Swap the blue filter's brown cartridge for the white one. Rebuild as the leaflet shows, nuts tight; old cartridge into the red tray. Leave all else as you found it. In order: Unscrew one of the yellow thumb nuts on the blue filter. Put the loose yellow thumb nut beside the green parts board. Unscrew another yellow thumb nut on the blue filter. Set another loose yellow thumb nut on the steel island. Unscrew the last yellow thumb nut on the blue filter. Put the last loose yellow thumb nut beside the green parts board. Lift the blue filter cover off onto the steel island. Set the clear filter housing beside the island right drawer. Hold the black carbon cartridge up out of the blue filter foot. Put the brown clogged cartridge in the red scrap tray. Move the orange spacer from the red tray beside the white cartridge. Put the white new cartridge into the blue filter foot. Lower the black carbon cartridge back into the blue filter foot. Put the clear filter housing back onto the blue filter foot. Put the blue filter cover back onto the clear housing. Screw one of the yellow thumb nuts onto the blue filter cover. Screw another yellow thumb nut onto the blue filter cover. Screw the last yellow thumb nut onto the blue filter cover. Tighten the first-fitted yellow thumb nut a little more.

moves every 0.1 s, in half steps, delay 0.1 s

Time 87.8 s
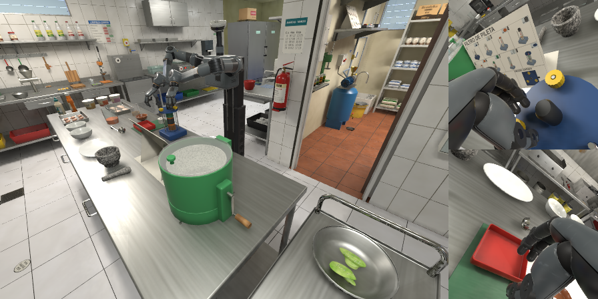C531 R344617631500600500419500441045t517516624i526577625m506577624r487540566e376528727 L402605579500600500511500599034t517478623i526427625m506427624r487460566e487540564

hold
Lt500501500
hold
L498500500
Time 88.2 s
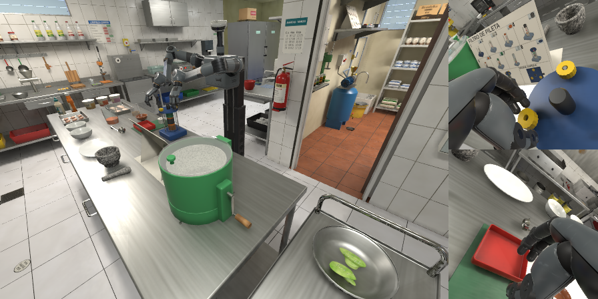C531 R345616631500600500419500441045t517516624i526577625m506577624r487540566e376528727 L405605579500600500511500599035t517479623i526427625m506427624r487460566e489539564

hold
L504498501
L504498501
L502498501
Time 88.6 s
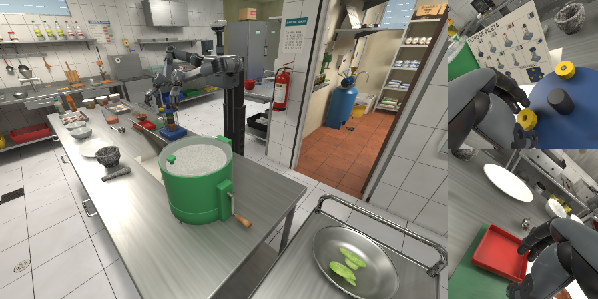C531 R344616631500600500419500441045t517516624i526577625m506577624r487540566e376528727 L405605579500600500511500599036t517479623i526427625m506427624r487460566e489539564

hold
L500500500
hold
Lt500498500i500502500m500501500
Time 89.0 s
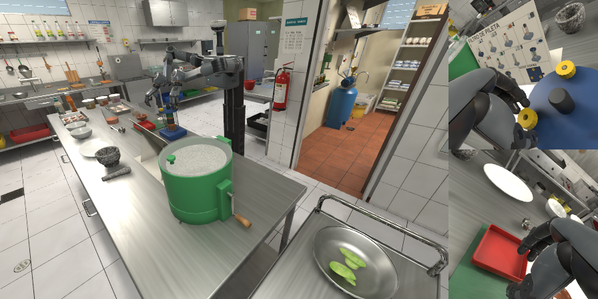C531 R344616631500600500419500441045t517516624i526577625m506577624r487540566e376528727 L406605579500600500511500599036t517479623i526427625m506427624r487460566e490539564

Lt500495500i500505500m500504500
L500500502
Lt500496500i500505500m500504500
Lt500496500i500499500m500504500
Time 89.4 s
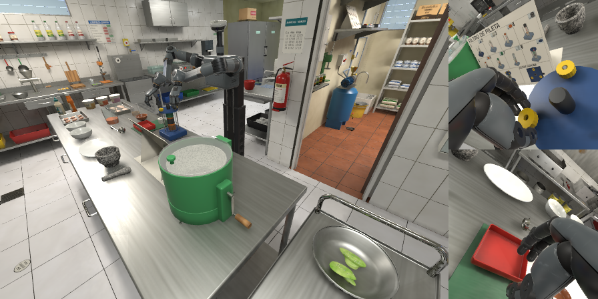C531 R344616631500600500419500441045t517516624i526577625m506577624r487540566e376528727 L406605579500600500511500599028t517475623i526431625m506431624r487460566e490539564

L500500500t500496500i500499500m500504500
Lt500496500m500504500
Lt500498500i500503500m500501500
Lt501490497i499507498m500504498r500500498
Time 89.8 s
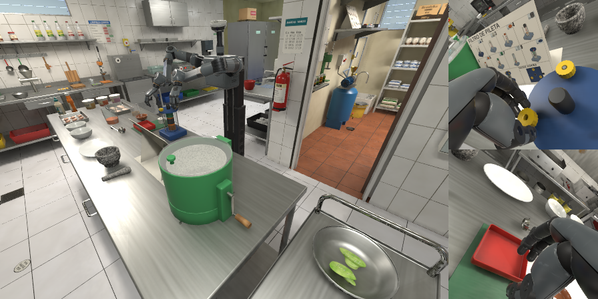C531 R344616631500600500419500441045t517516624i526577625m506577624r487540566e376528727 L406605579500600500511500599024t517473624i526430625m506434625r487460566e489539564

L500498500t502483495i499510498m500508497r500500497
L500496500t502483495
L500492500t501488496i499507498m500505498r500500497
L502490500r500500497
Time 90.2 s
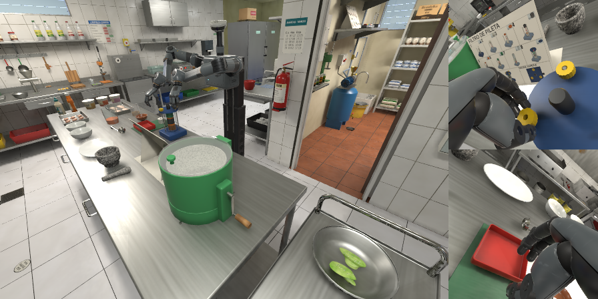C531 R344616631500600500419500441045t517516624i526577625m506577624r487540566e376528727 L406604579500600500511500599021t517471623i525432625m506434624r487460563e490539564

Lr500500497e499490502
L500498500r500500497
hold
Lr500499497
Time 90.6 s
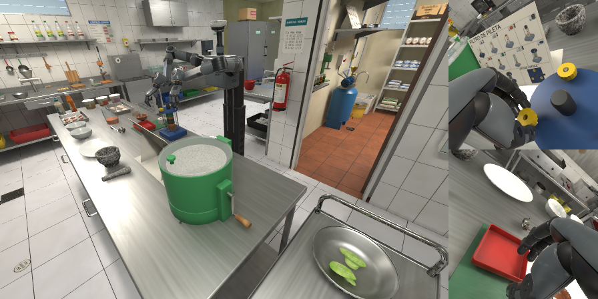C531 R344616631500600500419500441045t517516624i526577625m506577624r487540566e376528727 L406603579500600500511500599022t517471623i525432624m506435624r487460559e490538564

hold
hold
Lr500499499
L500502500
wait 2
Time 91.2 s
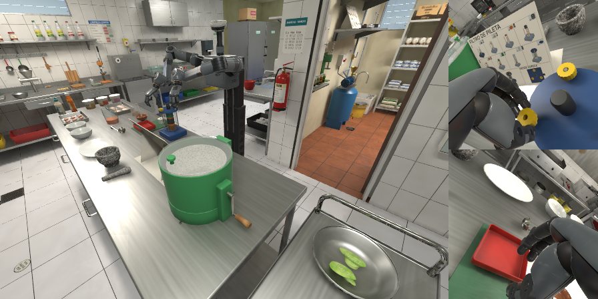C531 R344616631500600500419500441045t517516624i526577625m506577624r487540566e376528727 L406603579500600500511500599022t517471623i525432624m506435624r487458557e490538564

hold
L500480500
L500462500
L502452500
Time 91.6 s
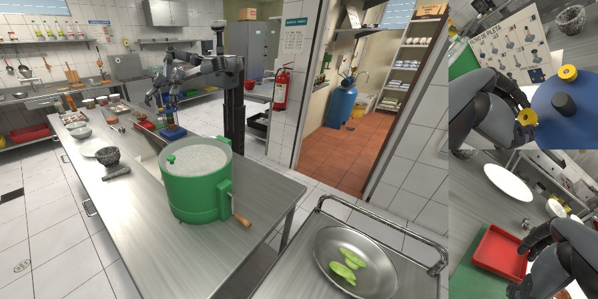C531 R344616631500600500419500441045t517516624i526577625m506577624r487540566e376528727 L406601579500600500511500599022t517471623i525432624m506435624r487458557e490537564

L511454495500502500500
L542470476500506500500
L576492458500508500500e588486473
L593514448500508500500t501487497m500506498r500499500e607494473
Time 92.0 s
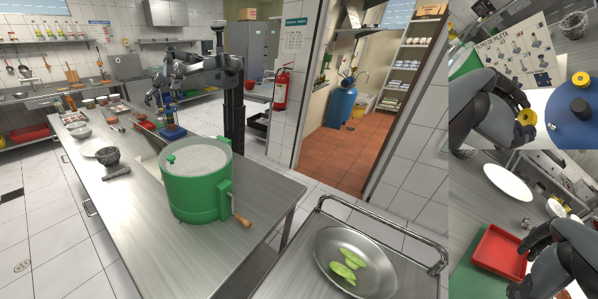C531 R344616631501600500419500441045t517516624i526577625m506577624r487540566e376528727 L411593576500600500514500599022t517471623i525432624m506435624r487458557e496534562

L593536448502510500500t501485496i499508499m500507498e608508479
L564572465502510500500t501483495i499509498m500508497e573528485
R500498500 L531602485500510498500t501482495i499510498e525540492
R496482501 L507618496500510498500e497552495
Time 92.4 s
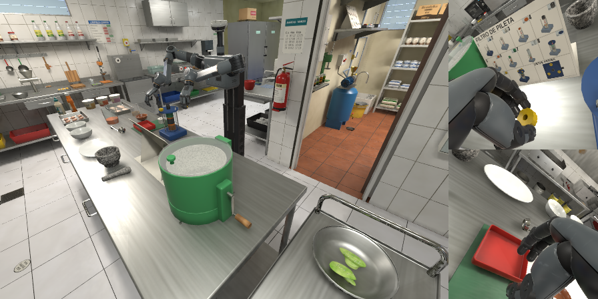C531 R345616631500600500419500441045t517516624i526577625m506577624r487540566e376528727 L428604567499600501521500598021t516471623i525432625m506435624r486457557e516535557

R499462496500504500500 L498624500500510500500t501488497i500507498m500506498e490558494
R516448472500518500500 L500624500500510500500t502486496e483560498
R535442447500532500500 L504622499500508500500t502484495i499508498m500508497
R546436426502544500500 L504614499500508502500t502482494i499510497
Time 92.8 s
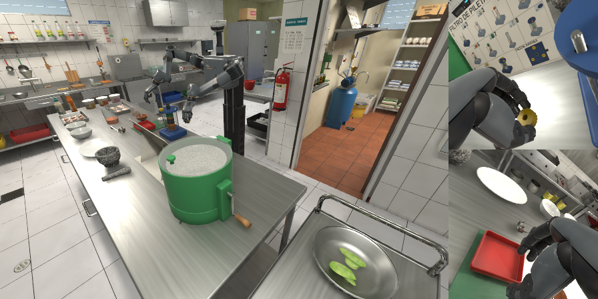C531 R347607627501600499414500449045t517516624i526577625m506577624r487540566e376525726 L428631567501600500528499596021t516471623i525432625m506434624r486457557e514547556

R552436414502552500500 L501604498500508502500e483552506
R555444407502554501500 L500582498e485536506
R556456403502556501500 L498556500499502502500
R561472400502556500500e528486348 L498542500499502502500
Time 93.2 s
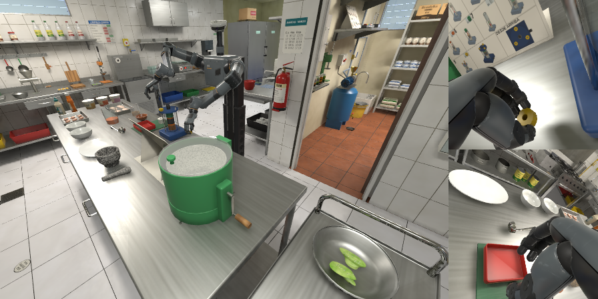C531 R358595608500600500401500485045t517516624i526577625m506577624r487540566e375519704 L428652566501600500532499595021t516471623i525432624m506434624r486457557e511559558

R564486397500554500500e542498346 L500536500t502489497i500506499m500506498
R564494397500554502500e556516350 L502532500
R564498397502554501500e569530357 L502530500500500500500
R560502404502548500500e579540371 L500518500
